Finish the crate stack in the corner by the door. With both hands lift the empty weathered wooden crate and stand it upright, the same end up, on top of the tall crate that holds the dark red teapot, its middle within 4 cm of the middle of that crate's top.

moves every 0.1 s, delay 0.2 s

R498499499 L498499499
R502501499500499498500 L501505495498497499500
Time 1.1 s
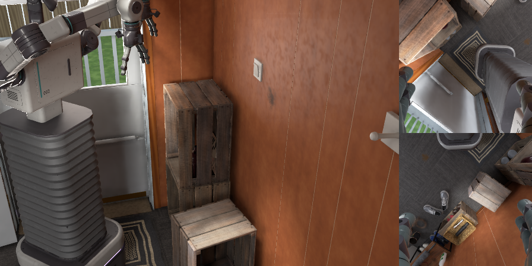C529 R436664681500600500549500587126t500425646i512574647m488574647e356623629 L437665779500600500451500413126t500575645i512426647m488426647e378623851

R509505499500497494500 L507514488494492498500
R519510499499494491500 L516527480489486498500
R528515500498493489500 L525540474484480499500
R534519501497491488500 L530547471481476499500e518518506
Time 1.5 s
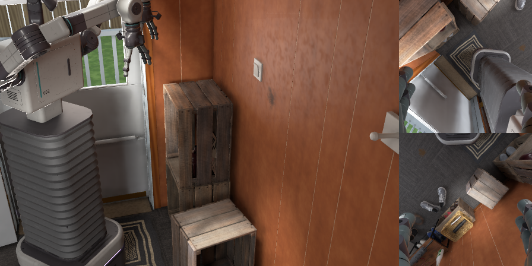C529 R439666680505600500546498589126t500425646i512574647m488574647e356624629 L439669776502600495458496410126t500575645i512426647m488426647e379624852

R535519501497491488500e510510505 L530547471479475500500e516519507
R533519500497490488500e509509504 L527542472479475500500
R532518499496490487500 L524538472478475501500
R531519498495489487500 L523534474478476502500
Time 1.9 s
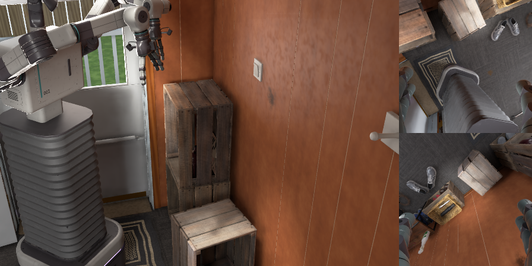C529 R455674681521598498534495594126t500425646i512574647m488574647e360628630 L452689764507595469490470405126t500575645i512426647m488426647e387631854

R531520496494489487500 L522532475478476503500
R531521496494489488500 L522531477479476504500
R531524496493488488500 L522530478478476505500
R530525495492488488500e509515502 L522528480478477505500
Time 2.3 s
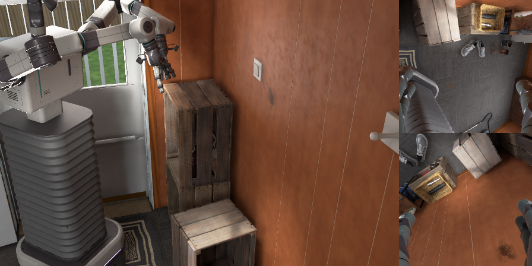C529 R469683680539592495518498598126t500425646i512574647m488574647e364633631 L463703752518582446523443421126t500575645i512426647m488426647e392640856

R526527494492488489500e508513502 L521527481478477506500
R524529492492488490500 L520527483478477506500
R520531491492489492500 L519527485478477506500
R517535489492490493500 L518528485478477507500
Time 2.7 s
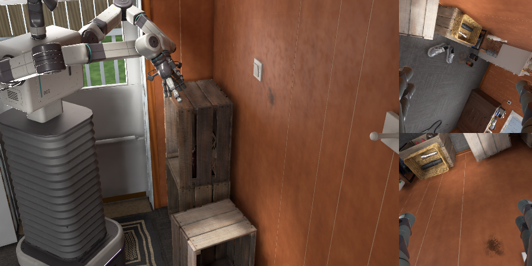C529 R482694678553584493501508600126t500425646i512574647m488574647e368639631 L473716744532565431550427454126t500575645i512426647m488426647e399649857

R514536488493491494500 L517529486478477508500
R510536486494492495500e504518496 L516529487478478508500
R506537485495493496500 L514533489478477508500
R502537484495495498500 L511535489478477508500
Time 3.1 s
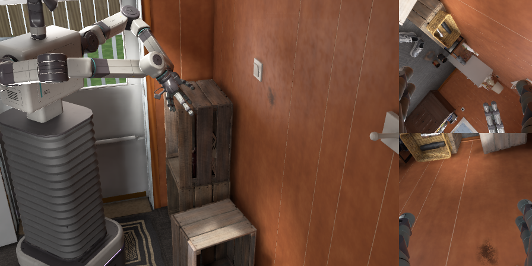C529 R490709673562578493488519597126t500425646i512574647m488574647e370648630 L481727737549547427567426498126t500575645i512426647m488426647e407661855

R499537483495496499500 L508537489478477508500
R498536482496497499500 L506538489478477507500e500570484
R498537482496496499500 L505539489479477507500
R497536484496496500500e502518498 L504536490480477507500
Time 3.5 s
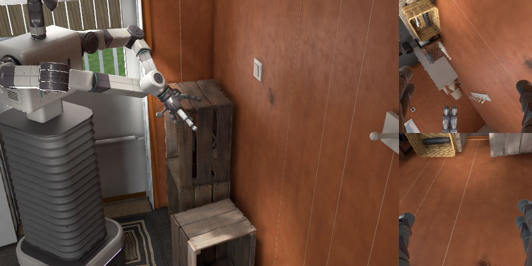C529 R491725667564576491481527595126t500425646i512574647m488574647e371655627 L487742733568531434569441543126t500575645i512426647m488426647e410686853

R497537484496496500500e501517499 L504538491481475508500
R497537485496495500500 L506538493482474507500
R496537485495494500500 L507537493483474506500
R497538485495494499500 L511536494484472506500
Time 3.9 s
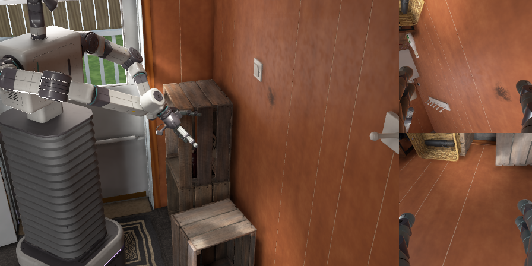C529 R491741660565576491476532592126t500425646i512574647m488574647e371663625 L490759730585523453553465578126t500575645i512426647m488426647e407714843

R498537485494493499500e498531497 L515533495486472506500
R499538485493492499500e498533499 L521529496488471506500
R500538486493490499500 L528525497490470507500
R503533488492489498500 L533517498492472507500
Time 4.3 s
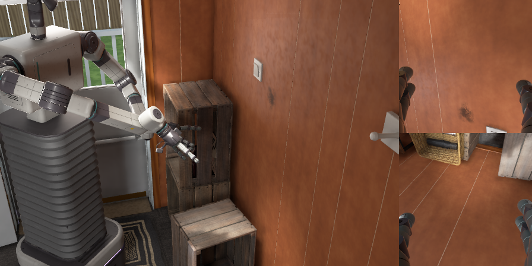C529 R491758654566575491467539586126t500425646i512574647m488574647e371673624 L496775728596524484519489598126t500575645i512426647m488426647e400737823

R506527490492489498500e500529507 L534511501494476507500
R507518494493491498500e500525507 L529504503495481506500
R506511497494493498500e501517508 L523501503496486505500
R503504499 L514499503498492504500
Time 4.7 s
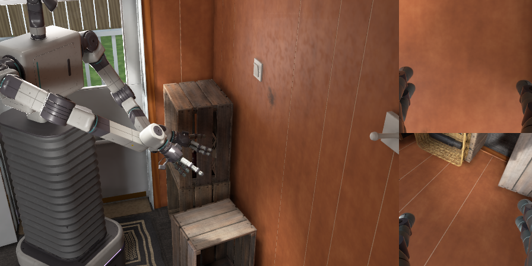C529 R493772649568573493455549575126t500425646i512574647m488574647e371685625 L510782729593533518481500598126t500575645i512426647m488426647e401747797

R500499500499498499500 L506497502
hold
hold
R499499499
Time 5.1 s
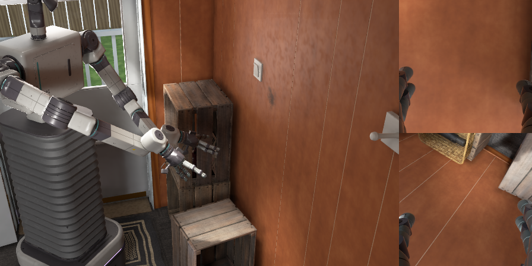C529 R495774648570571494452553570126t500425646i512574647m488574647e371689627 L515783730589538526471501596126t500575645i512426647m488426647e404746787

R499499499
hold
L499496500
hold
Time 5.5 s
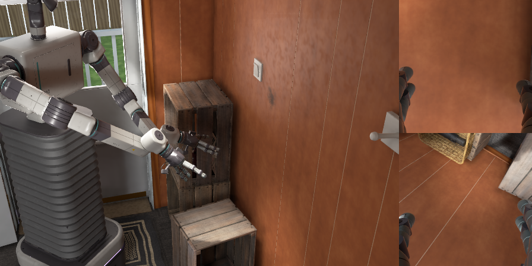C529 R495774648570571494452553570126t500425646i512574647m488574647e371689627 L515783730589538526471501596126t500575645i512426647m488426647e404746787

hold
hold
L499499500
R499501500 L499501500
R499506500e501512500 L498505500e500507497
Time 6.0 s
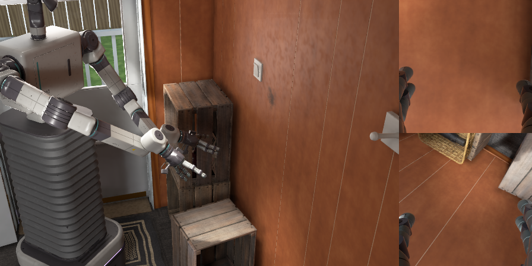C529 R495774648570571494452553570126t500425646i512574647m488574647e371689627 L515782730589538526471501596126t500575645i512426647m488426647e404746788

R498512500e500520497 L498510500e499515496
R497517499e500526494 L498517500e499522497
R500516500500500500500e501526493 L500517500e500523497
R499522500e502530494 L499521500e499526497
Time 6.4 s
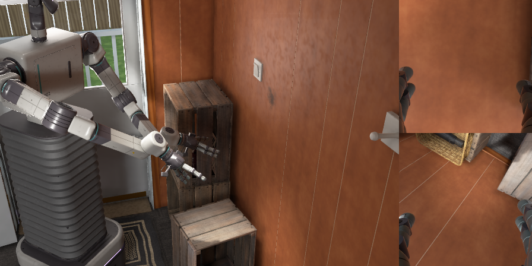C529 R494779648570571494452553570126t500425646i512574647m488574647e370694626 L515787730589538526471501596126t500575645i512426647m488426647e404749787

R498526500e502533494 L499525501e499527496
R498525500e502533494 L499525501500500500500e500526496
R499522500e502530494 L499522500e501525497
R499520501500500500500e503527493 L499519499e501525498
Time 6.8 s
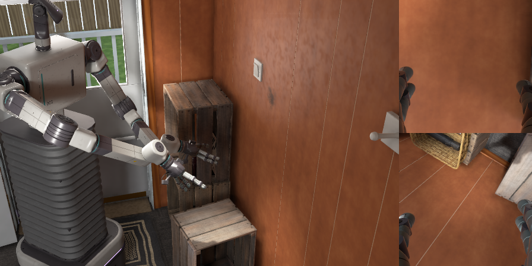C529 R494789648569572494452552570126t500425646i512574647m488574647e371706623 L515797730589538526471501596126t500575645i512426647m488426647e403760787

R499519500e503527492 L499518500e501525498
R498520500e503528492 L498520500e501526498
R499521500e503529492 L498521500e501526498
R499520500e503529492 L499521500e502527498
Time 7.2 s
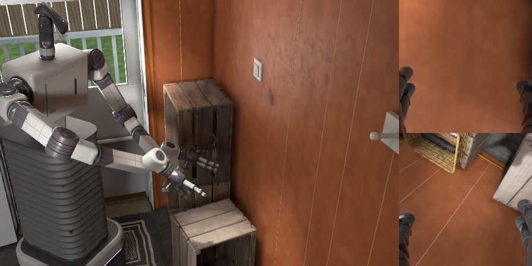C529 R494799648569572494452552570126t500425646i512574647m488574647e371718620 L515807730589538526471501596126t500575645i512426647m488426647e403771787

R499519500e503528492 L500519500e502526498
R499519500e503527492 L499519500e502526498
R498521500e504529492 L498520500e502527498
R499520500e504529492 L499520500501500500500e502527498
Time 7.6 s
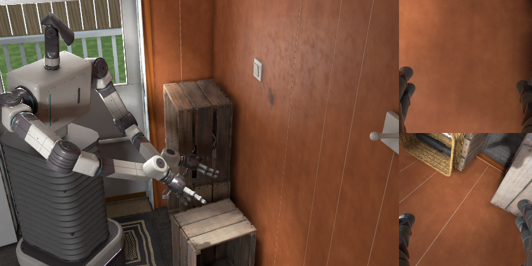C529 R494808648569572494452552571126t500425646i512574647m488574647e372729615 L515816730589538526471501596126t500575645i512426647m488426647e402782787

R499520500e504530491 L499519501e502527498
R499520500500500500500e504530491 L499520500500500500500e501528498
R499520500e504531491 L499520500e501529498
R499520500e504532491 L499520500e502529498
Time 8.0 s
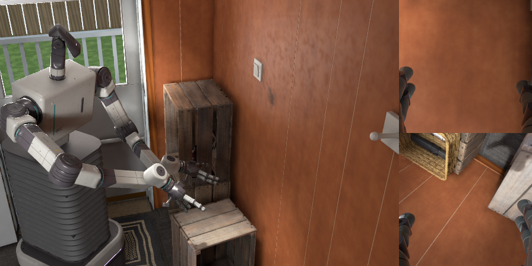C529 R494818648569572494452552570126t500425646i512574647m488574647e373741611 L515825730589538526471500596126t500575645i512426647m488426647e402793787

R499521500e504532491 L499520500e502529498
R499519500e504531491 L499519500e502529498
R499518501e504532491 L499518500e501529497
R499520500e504534491 L499520500e501529497
